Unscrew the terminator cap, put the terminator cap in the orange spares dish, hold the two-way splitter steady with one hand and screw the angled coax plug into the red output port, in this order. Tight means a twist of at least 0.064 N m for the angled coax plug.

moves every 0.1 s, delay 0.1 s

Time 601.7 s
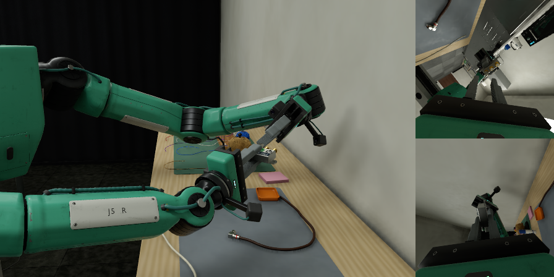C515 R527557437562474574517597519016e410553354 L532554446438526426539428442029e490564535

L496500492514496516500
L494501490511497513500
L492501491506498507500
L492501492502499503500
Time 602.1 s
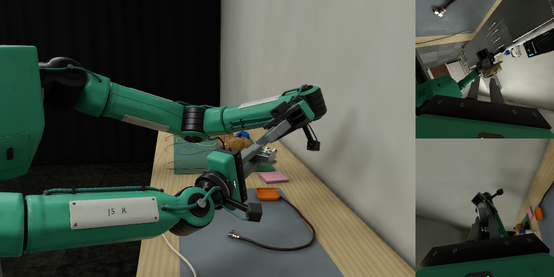C515 R527557437562474574517597519016e410553354 L531555443436526428554447434023e491563534

L493500494500499501497
L495500496500500500500
hold
L498499499
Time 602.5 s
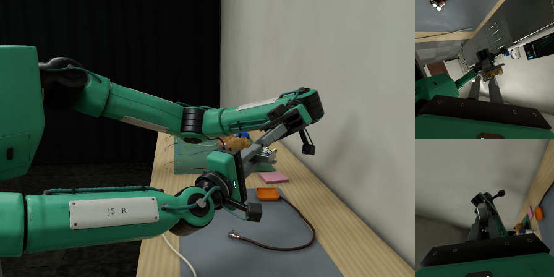C515 R527557437562474574517597519016e410553354 L529556441436526427556450433020e491564534

hold
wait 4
L498499500
L497499499
hold
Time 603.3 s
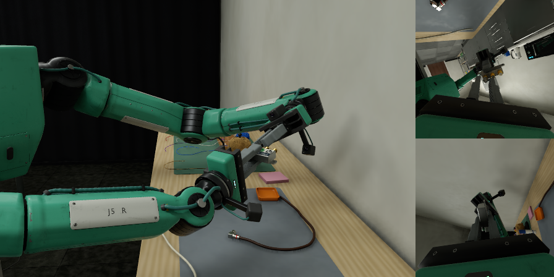C515 R527557437562474574517597519016e410553354 L529556440436526427556450433020e491564534

hold
hold
L498499499
L497499498
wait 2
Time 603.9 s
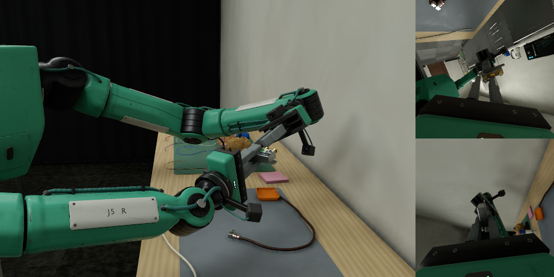C515 R527557437562474574517597519016e410554354 L528556440436526427556450433020e491564534

hold
L499499501
L499498502500500500480
L499498501
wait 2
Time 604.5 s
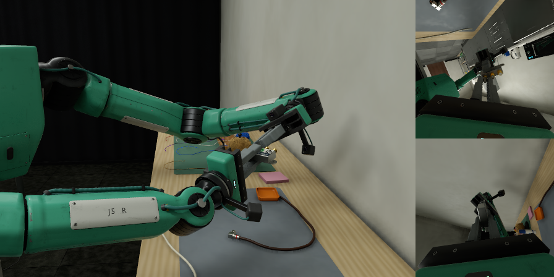C515 R527557437562475574517597519016e410553354 L529556440436526427556450434010e491564534

R498498499501500500500 L498499500502499502500
L498499500514494516500
L499499501527489531500
L499499501533487538500
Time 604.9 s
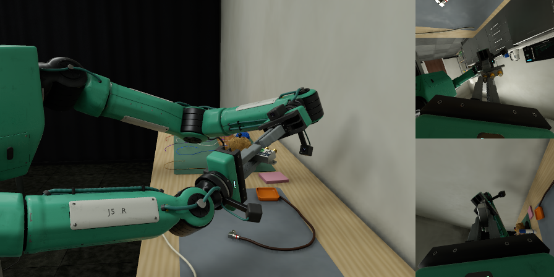C515 R527557437562474574516597520016e410553354 L529556440436526427566470432010e491562535

L499499501534487540500
L498499501534487540500
L498499501534487539500
L498499501534487539500
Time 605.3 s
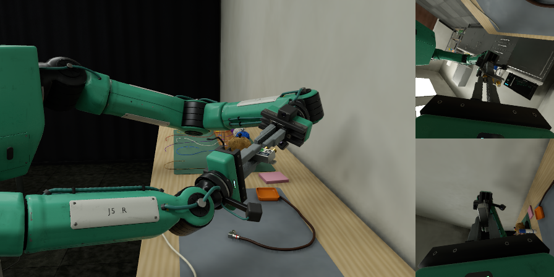C515 R527557438562474574516597520016e410553354 L529556440436525427574546451010e492556538

L498499501534487539500
L498499501535487539500
R500499498 L498499501534487539500
L498499501534487540500
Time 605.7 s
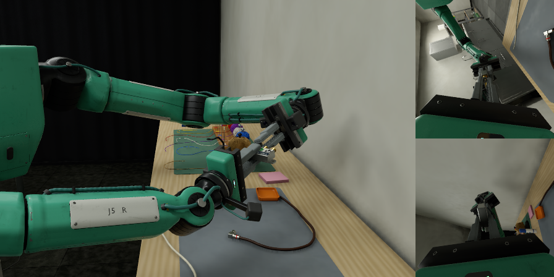C515 R527557438562474574517597520016e411553354 L529556440437526427536593502010e492552540

L497498501534487540500
L497498501534487539500
L497498501533488539500
L497497501533488540500e503489499
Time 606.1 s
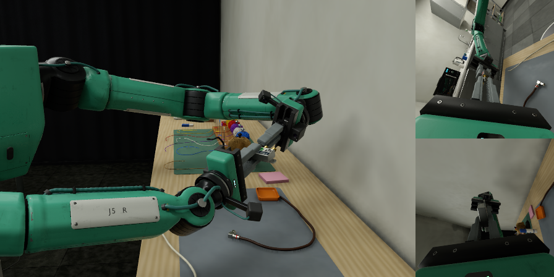C515 R527557438561474574517596520016e411553354 L529556440437526427482587546010e492549541

L498497500534487540500
L498497501534487540500
L497497501534487540500
L498497500534487540500
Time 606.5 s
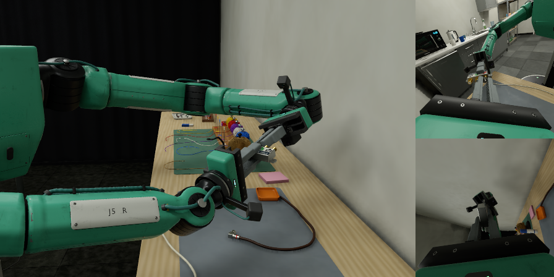C515 R527557438562473574517596521016e410554354 L529556440437526427433530568010e493544542

L498497500533487540500
L498497500533487539500
L498497501531488537500
L498497500519493523500
